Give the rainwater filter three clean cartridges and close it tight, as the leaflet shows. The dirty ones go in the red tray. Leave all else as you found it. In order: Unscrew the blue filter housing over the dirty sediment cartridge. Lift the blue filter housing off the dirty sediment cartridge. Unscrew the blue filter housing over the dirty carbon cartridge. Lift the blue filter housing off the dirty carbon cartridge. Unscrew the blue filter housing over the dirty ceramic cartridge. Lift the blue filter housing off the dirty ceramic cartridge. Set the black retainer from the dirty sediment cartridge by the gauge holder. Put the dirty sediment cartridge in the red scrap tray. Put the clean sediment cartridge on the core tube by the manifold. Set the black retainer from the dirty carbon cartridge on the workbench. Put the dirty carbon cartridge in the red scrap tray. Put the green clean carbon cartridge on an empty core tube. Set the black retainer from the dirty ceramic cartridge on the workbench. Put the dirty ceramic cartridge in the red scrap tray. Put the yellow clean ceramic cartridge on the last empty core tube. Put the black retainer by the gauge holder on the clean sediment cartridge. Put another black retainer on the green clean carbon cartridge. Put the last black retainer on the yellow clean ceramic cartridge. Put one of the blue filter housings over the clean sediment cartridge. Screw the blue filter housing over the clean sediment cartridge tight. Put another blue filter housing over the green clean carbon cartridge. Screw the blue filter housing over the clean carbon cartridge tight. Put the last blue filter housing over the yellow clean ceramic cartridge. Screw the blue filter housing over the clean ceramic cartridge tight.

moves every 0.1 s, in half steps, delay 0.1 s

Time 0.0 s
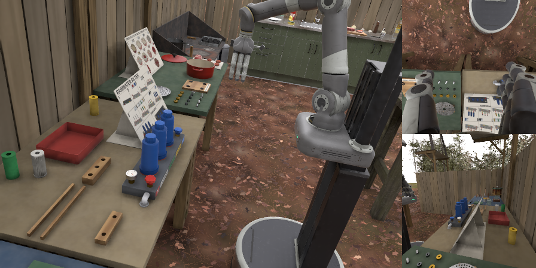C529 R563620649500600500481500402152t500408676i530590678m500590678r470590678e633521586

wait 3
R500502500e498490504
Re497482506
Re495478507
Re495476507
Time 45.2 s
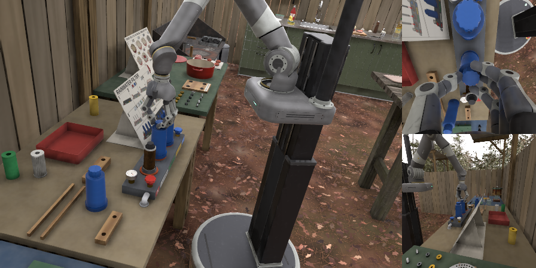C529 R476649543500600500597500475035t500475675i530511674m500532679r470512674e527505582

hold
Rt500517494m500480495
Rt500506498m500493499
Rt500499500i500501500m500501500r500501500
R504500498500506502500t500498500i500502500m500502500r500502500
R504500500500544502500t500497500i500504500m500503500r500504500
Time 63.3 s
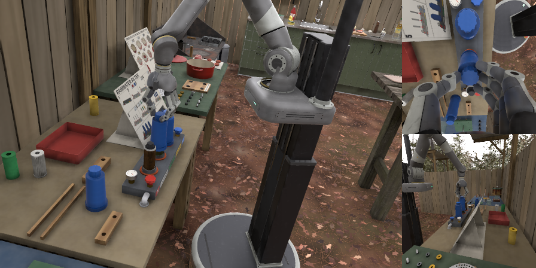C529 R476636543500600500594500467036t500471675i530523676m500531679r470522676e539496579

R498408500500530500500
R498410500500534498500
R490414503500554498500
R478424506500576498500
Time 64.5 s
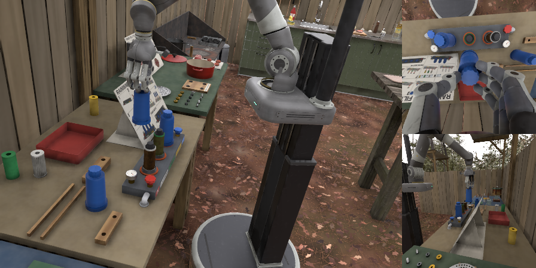C529 R453618549501600500446500416036t500471675i530523676m500531679r470522676e534498571

R463562509500594502500
R465564509502596502500
R465566509500598502500
R465568509500598504500
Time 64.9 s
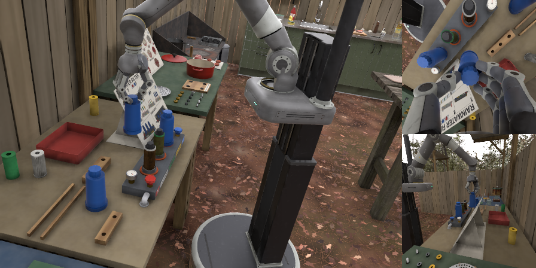C529 R446631551501600500406501467036t500471675i530523676m500531679r470522676e523506566

R473574508500578502500
R486582505500550502500
R496578502500526502500
R500564500500508502500e476530502
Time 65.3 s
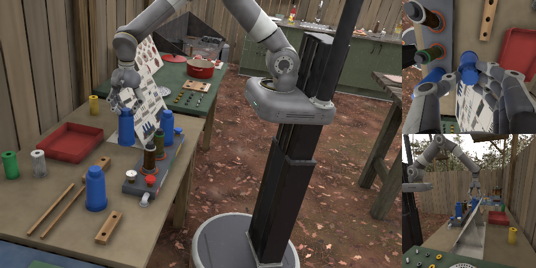C529 R440648552501600500402501518036t500471675i530523676m500531679r470522676e513516563

R502538500e486518505
R502514502500500502500e498504502
Re502498502
R502498500
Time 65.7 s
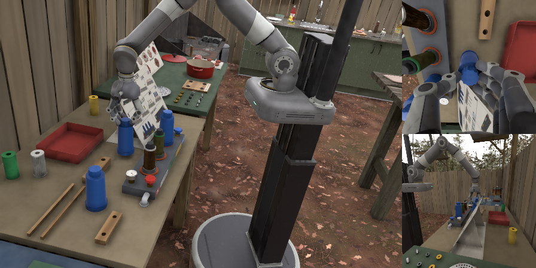C529 R440655552500600500402500520036t500471675i530523676m500531679r470522676e511518563

hold
R500510500
R500524500
R500526500
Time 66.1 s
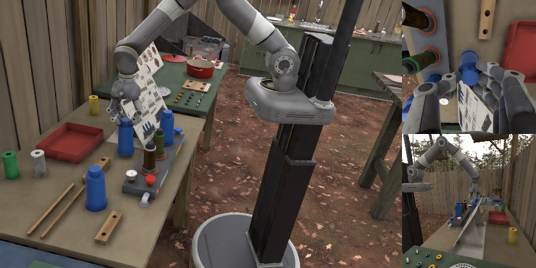C529 R441657552500600500402500520036t500471675i530523676m500531679r470522676e510520563

R498520500
R500510500500500502500
hold
hold
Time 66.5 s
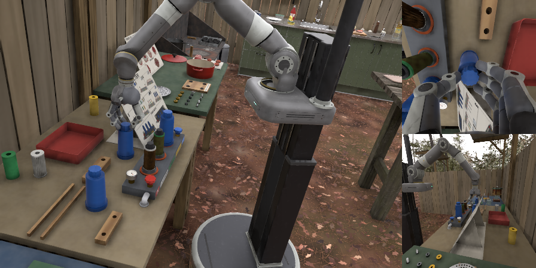C529 R440661552500600500402500520036t500472675i530523676m500531679r470522676e509521563

R500500500i500499500m500489497r500499500
Rm500490497
Rt500503499m500496499
Rt500499500i500501500m500501500r500501500
R500500500t500498500i500503500m500502500r500503500
Rt500497500i500504500m500503500r500504500
R500478500t500496500i500505500m500504500r500505500
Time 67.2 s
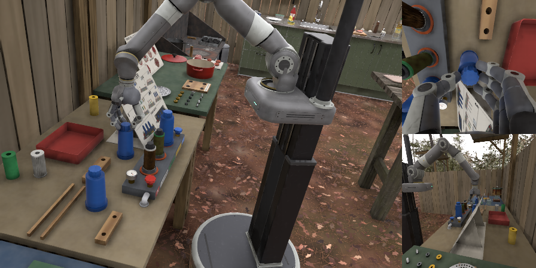C529 R440661552499600500402499520040t500470675i530524676m500533679r470524676e509521563

R500446500t500489500i500512501m500508500r500512501
R500418500t500488500i500515501m500508499r500515501
R502402500i500513501r500513501
R504408502500522498500i500508501m500502500r500508501
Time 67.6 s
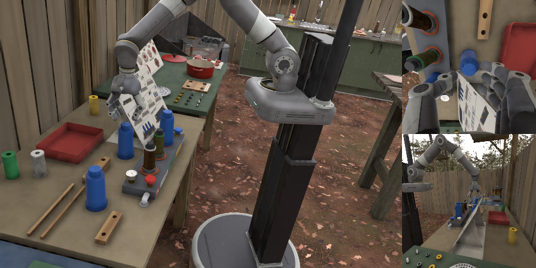C529 R440644552499600500402499520058t500459675i530538677m500541678r470537677e516512563

R506426503500552498500
R514444505500576498500r500502500
R525458510500592498500i500501500r500501500
R533472515500600500500
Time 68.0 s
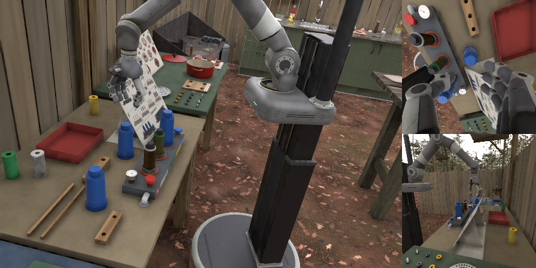C529 R444631553500600500427500568061t500457675i530541678m500542679r470541678e524504558

R540486519500600500500
R542498520500600500500e527480486
R542508520500600500500
R544512520500600500500
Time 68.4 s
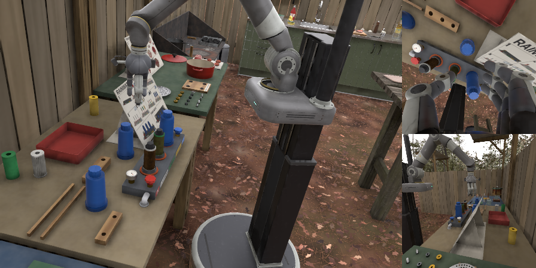C529 R453630558499600500497500600061t500457675i530541678m500542679r470541678e531499554

R544514520500600500500
R544514518500600500500
R544514520500598500500
R542514520500598500500
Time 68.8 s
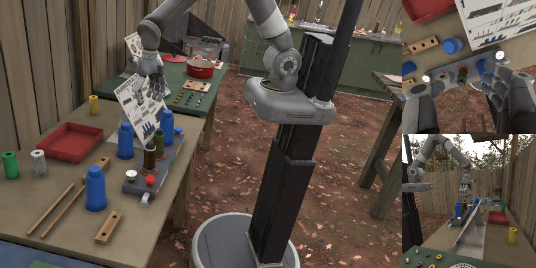C529 R464634563499600500575501566061t500457675i530541678m500542679r470541678e535497549

R542512520500600500500
R542512520500600498500
R544514520500600498500
R542514520500598500500e508496481
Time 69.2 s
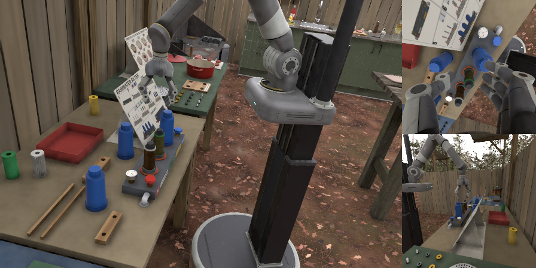C529 R473636567500600500600500502061t500457675i530541678m500541679r470541678e537496544

R542514518500596500500e508498481
R538512517502582500500e504504472
R529510513502564498500e499510460
R517506507500538498500e497510466
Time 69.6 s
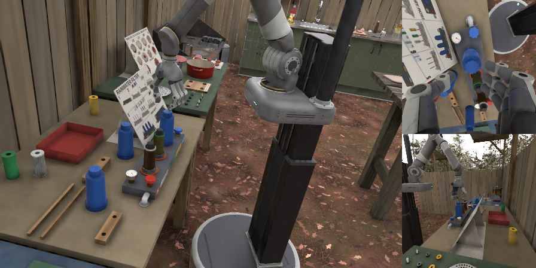C529 R481639571500600500579500439061t500457675i530541678m500541679r470541678e538496538

R504502502500512500500
hold
hold
hold
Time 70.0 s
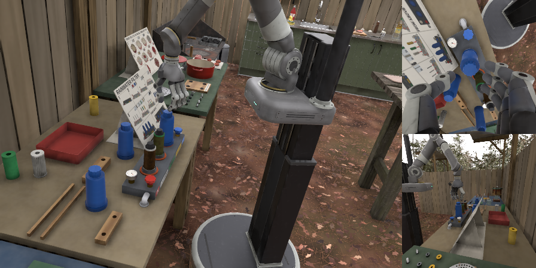C529 R481639571500600500578500438061t500457675i530541678m500541679r470541678e538497536

hold
R502500500
hold
hold
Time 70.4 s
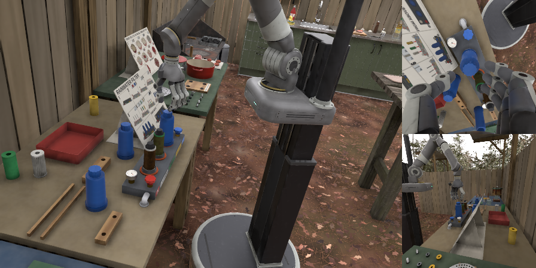C529 R482639571500600500578500438061t500457675i530541678m500541679r470541678e538497536

R500524500t500501500i500498500m500498499r500498500e481516488
R500546500t500502500i500499500r500499500e462530479
R500550500t500505500i500497500m500497499r500497500e462534477
R500542502t500501500i500499500m500499500r500499500e470532481
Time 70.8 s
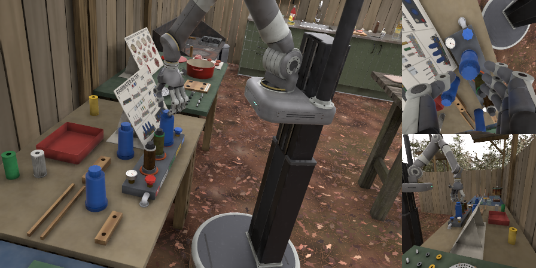C529 R481647571500600500578500438058t500458675i530540678m500540678r470540678e532502532

R502524502t500505500i500497500m500497500r500497500e483518489
Rt500499500i500499500m500499500r500499500
hold
hold
Rt500504500i500496500m500496500r500496500
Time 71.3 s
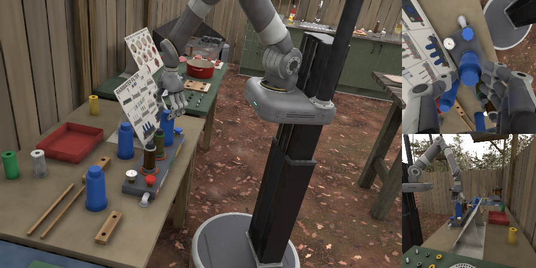C529 R482650571500600500578500438055t500459675i530539678m500538678r470538678e530504531

Rt500511500i500488500m500489500r500488500
Rt500511500i500488500m500489500
Rt500511500i500488500m500489500r500488500
Rt500511500i500495500m500501500r500495500
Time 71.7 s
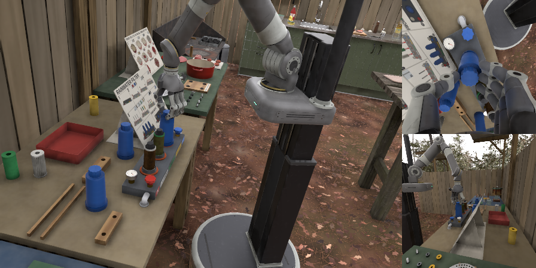C529 R482650571500600500578500438038t500469676i530527678m500530678r470527678e530504531

Rt500499500i500495500r500495500
Rt500504499i500498499m500496499r500498499
Rt500512496i500493498m500488498r500494498
Rt500523491i500489496m500483496r500490496
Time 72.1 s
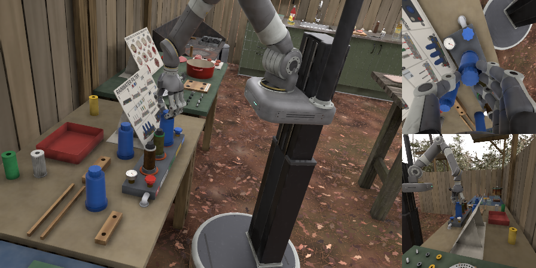C529 R482650571500600500578500438037t500471676i530522677m500531678r470522677e530504531

Rt500526490i500488496m500482495r500489496
R500500498500494500500i500491497m500481495r500490497
R502498496500456500500m500479495
R504498496500416500500t500523491i500497500
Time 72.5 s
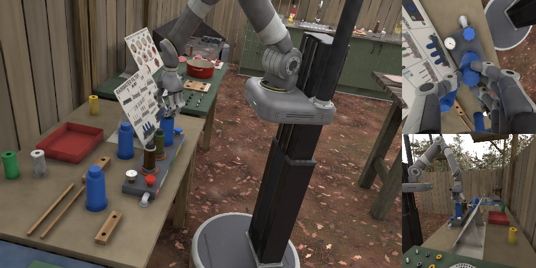C529 R481650571500600500587500450035t500474675i530511674m500532678r470511674e530504533

R504498496500398500500t500524490m500477494r500498500
R504498496500394500500
R506498497500396500500
R506498497500396500500
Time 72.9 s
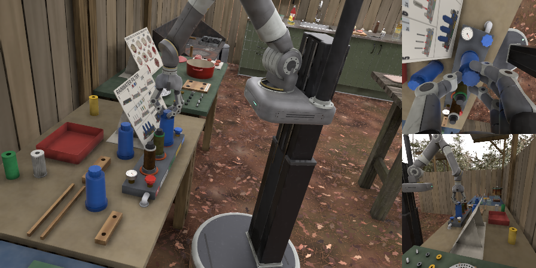C529 R481650571500600500596500526034t500474675i530509674m500532679r470510674e531500542

R506498499500394500500
R506498499500394502500e509486551
R506498501498396502500
R506498503498396500500
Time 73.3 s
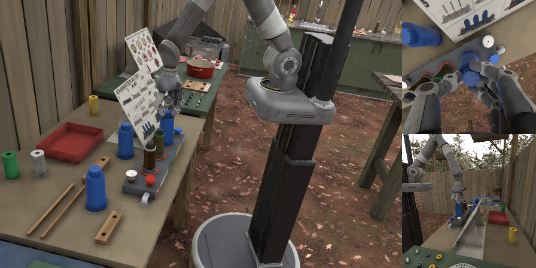C529 R481650570500600501547500588034t500475675i530509674m500532679r470510674e532498552

R506498503500396500500
R505498506500396500500
R505498506498396500500
R503498508498396500500
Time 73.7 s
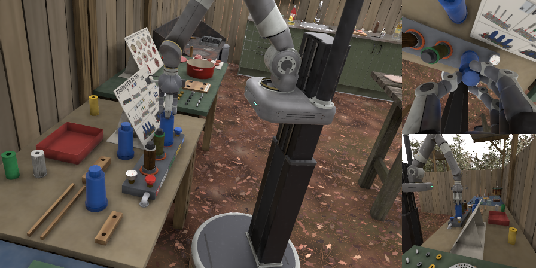C529 R482650570500600501460499592034t500475675i530509674m500533679r470510674e533497559

R501498508498396500500
R501498508500394498500t500523491
R499498508500394498500
R499498506498396500500
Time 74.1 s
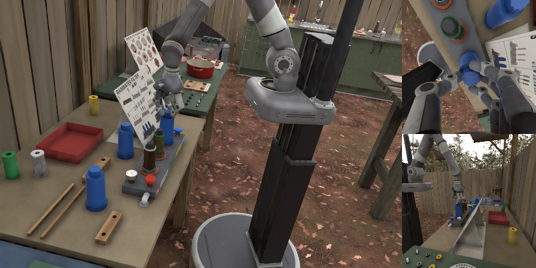C529 R483650570500600501410500543034t500475675i530509674m500533679r470510674e535496567

R497498506498396500500
R497498506500396498500
R494498503500396498500t500522492
R494498503500394500500
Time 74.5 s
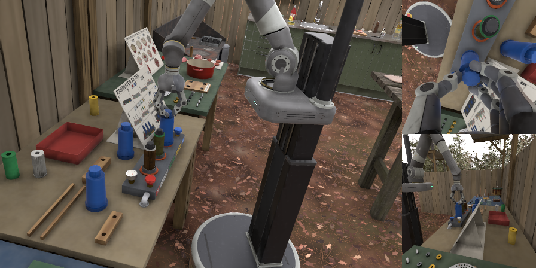C529 R483649571500600500406500466035t500475675i530509674m500533679r470510674e536497575

R494500503500394500500e506510544
R494500501500396498500t500521492i500501500
R494500499500396498500t500520492m500477494
R494500497500396500500t500519493i500502501r500500499
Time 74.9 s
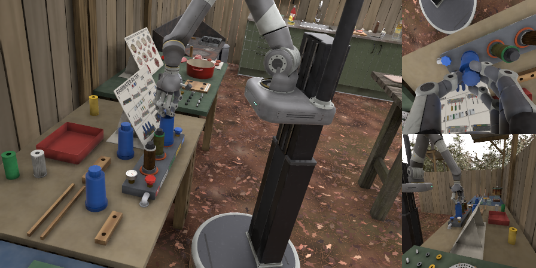C529 R482649572500600500460500408035t500475675i530510674m500533679r470510674e537499584

R496500496500394500500m500478494
R496500496500394500500i500501500
R497500494502394500500
R497500494502396500500
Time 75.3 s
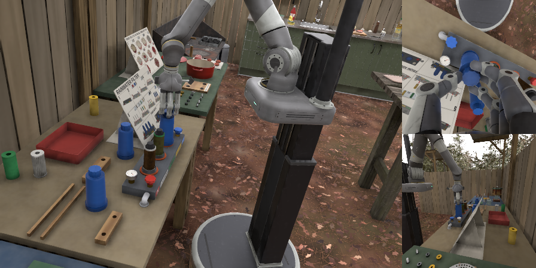C529 R482649572500600500539500408035t500475676i530511674m500533679r470510673e538501592

R499500494500396500500t500520492m500477494
R501500494500402500500
R502500496500440500500
R504500496500480500500t500521491i500499499r500499500
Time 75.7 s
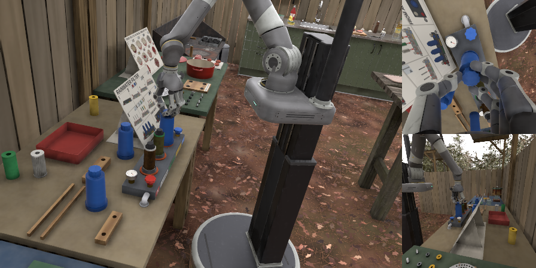C529 R481649571500600500587500450035t500475676i530511674m500533679r470510673e538504597

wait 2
Rt500511496i500500501m500488497
Rt500499500i500501501m500499500r500500499
Rt500498500i500502501m500501500r500502500
R504500498500506500500t500498500i500504500m500503500r500504500
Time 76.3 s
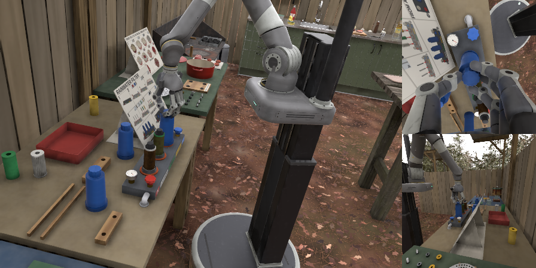C529 R481649571500600500588500452037t500473676i530510674m500533679r470510673e538504598

R502500500500544500500t500498500i500505500m500504500r500505501
R502500500500584500500t500493500i500515502m500508500r500514503
R502500500500600500500t500486499i500522503m500510499r500521503
R502500502500604500500i500520503m500506499r500521503e496488472
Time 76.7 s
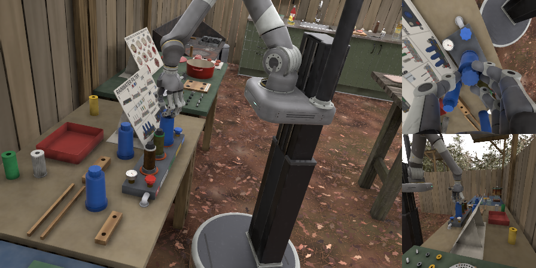C529 R482649571500600500559500419047t500468676i530519675m500538679r470519675e538502592

R502500502500604500500t500493500i500514502m500500499r500515502
R502500502500602500500i500507501m500496500r500508502
R502498500500602500500i500504501r500504501
R502498500500604500500t500501500
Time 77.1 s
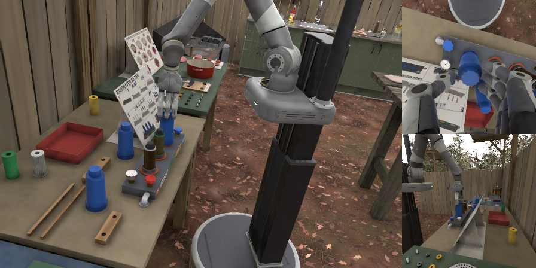C529 R482649571500600500482500402058t500458676i530537678m500540678r470537678e537499585

R502500500500602500500
R502500498500602500500r500501500
R500498498500602500500
R500498498500604500500
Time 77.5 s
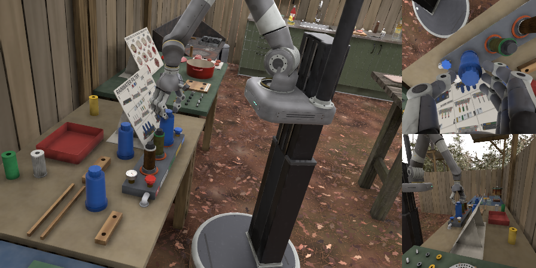C529 R482649571500600500411500454057t500459676i530538678m500539678r470538678e536497577

R500500498500604500500
R500500498500602500500
R500500498500600500500
R500500498500602500500e498498472
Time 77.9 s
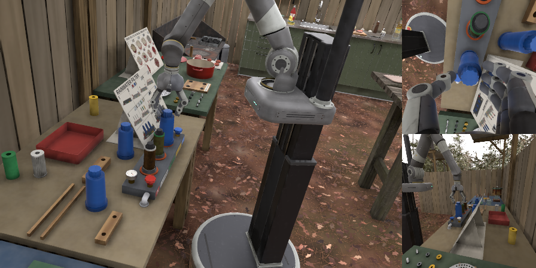C529 R482649571500600500403500522056t500459676i530538678m500539678r470538678e535496569

R500500498500604500500
R500500498500602500500
R498498498500602500500
R498498500500602500500
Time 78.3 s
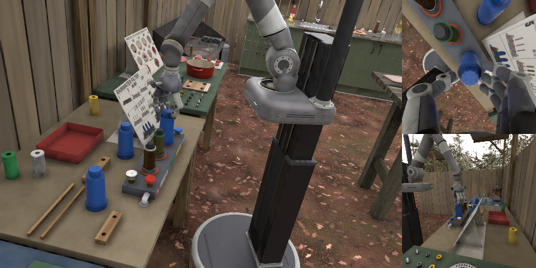C529 R482649570500600500449500586056t500459676i530538678m500539678r470538678e534496562

R498500500500602500500
R498500500502602500500
R498500500502602500500
R500500500500602500500
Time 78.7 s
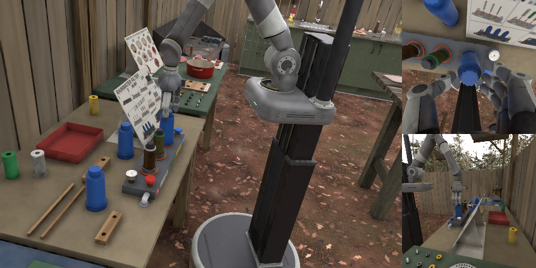C529 R482649570500600500527500596056t500459676i530538678m500539678r470538678e533497553

R500500500500602500500
R500500502500602500500e495506466
R500500500500602500500
R500500502502602500500
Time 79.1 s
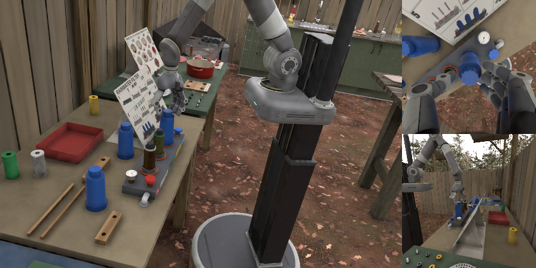C529 R481649571500600499588500547056t500459676i530538678m500539678r470538678e532499545

R500502502502602500500
R500500500500602500500
R500500502500602500500e497516460
R500500502500594500500
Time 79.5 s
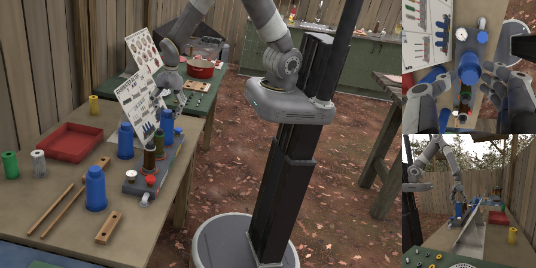C529 R481649571500600500595500469056t500459676i530538678m500539678r470538678e531502535

R500500502500558500500
hold
hold
hold
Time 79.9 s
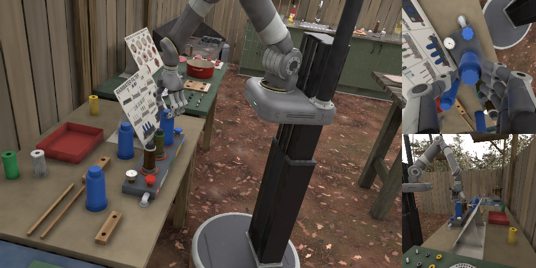C529 R481649571500600500578500437056t500459676i530538678m500539678r470538678e531504532

hold
Rt500504500i500496500m500495500r500496500
Rt500512500i500488500m500488500r500488500
Ri500488500m500488500
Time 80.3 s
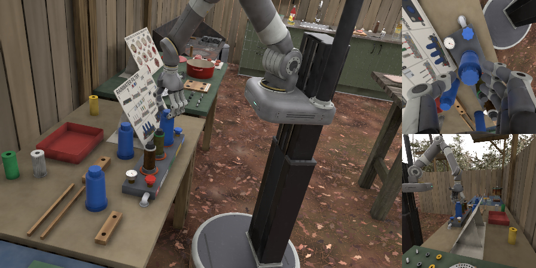C529 R481649571500600500578500438049t500462676i530535678m500535678r470535678e531504532

Rt500512500i500488500m500487500r500488500
R500500500t500511500i500494500m500501499r500495500
Rt500499500i500494500r500495500
Rt500501500i500499500m500497499r500499500
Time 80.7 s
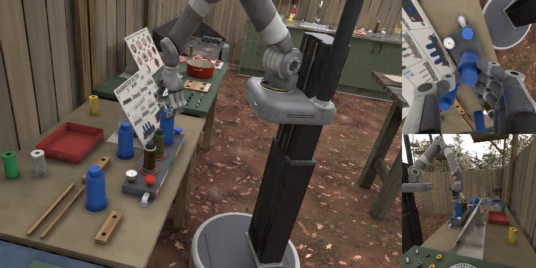C529 R481649571500600500578500438038t500471676i530524678m500532679r470525678e531503532

Rt500503499i500498500m500491499r500499500
Rt500508498i500498499m500490499r500498499
Rt500511497i500496498m500490498r500497499
R500500500500494500500
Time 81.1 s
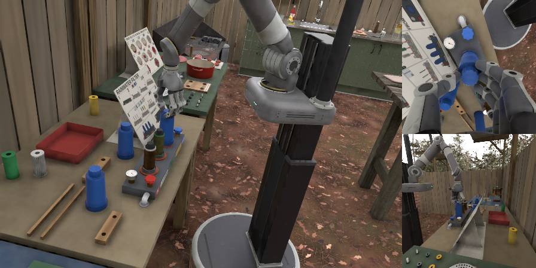C529 R481649571500600500578500438037t500471676i530521678m500531679r470522677e531504532

R500500500500456500500m500490498r500497499
R500500498500416500500
R500500498500400500500
R500500498500396500500
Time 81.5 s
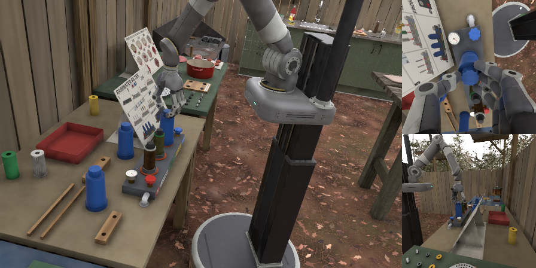C529 R481649571500600500597500477036t500472676i530519676m500531679r470520676e531501538

R502500498500396500500e506484550
R502500498500398500500
R502500500500396500500
R502500500500398500500
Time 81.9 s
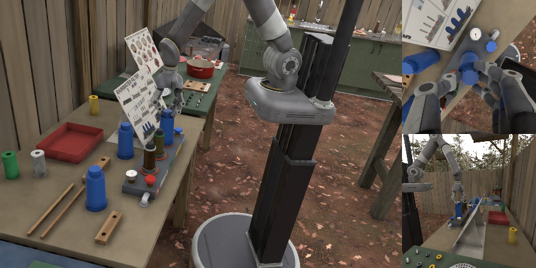C529 R481649570500600500584499555036t500472676i530519676m500531679r470520676e533498548

R502500500498398500500
R502500500498396500500
R502500502500398500500
R502500502500398500500
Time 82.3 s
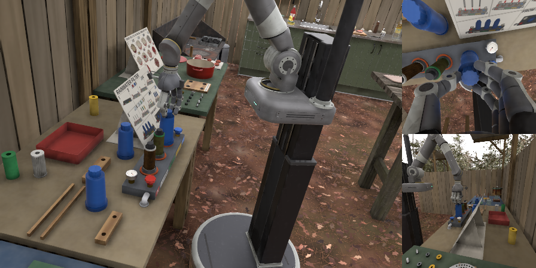C529 R482649570500600501508499600036t500472676i530519676m500531679r470520676e534497555

R502500502498398500500
R502500504498398500500
R500500504500396500500
R500500502500398500500
